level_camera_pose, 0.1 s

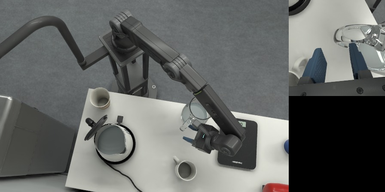R 186 987 126, -59 74 32, 44 -4 90, 42. Camera 1140, 0 96 28, 100 0 0
R547747282441574532544496590042

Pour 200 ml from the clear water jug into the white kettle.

R545748283440572535546496589042
